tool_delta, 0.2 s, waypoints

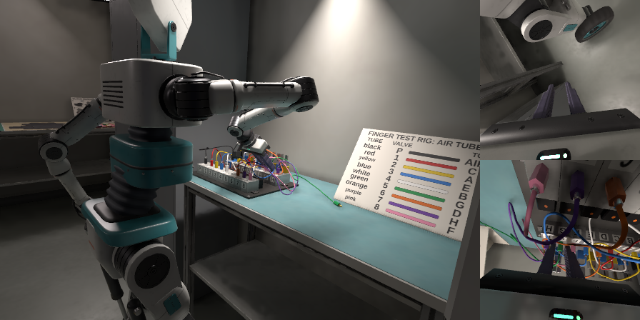R 138 277 1163, 56 67 49, -66 0 75, 22. L -497 694 1165, 49 85 17, -82 52 -23, 30. Base. Camera 1207, 1 21 98, 100 -5 0

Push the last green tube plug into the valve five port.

R488500465500500500500 L500500500500500500500 B500500500
